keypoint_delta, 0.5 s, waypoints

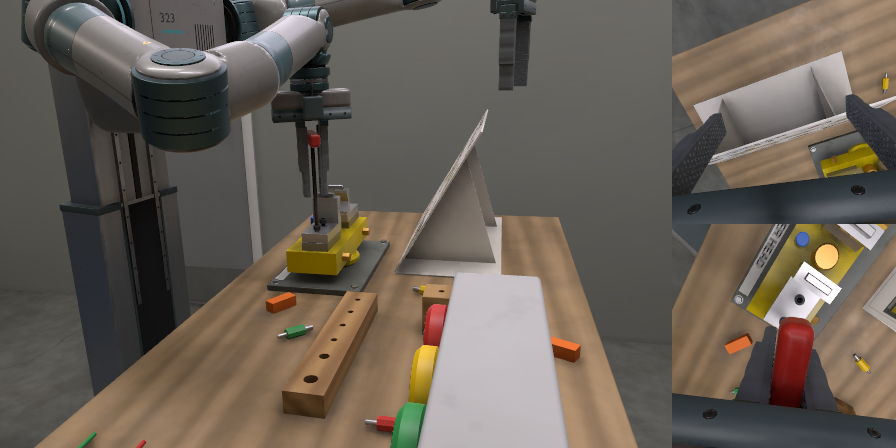R -45 209 959, 0 100 0, 99 0 16, 17. L 329 48 1088, 0 100 0, -46 0 -89, 128. Base. Camera 387, -1 27 96, 100 4 0

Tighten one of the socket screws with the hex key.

R500492501522499493478500508 L500500500500500500500499500 B500500500
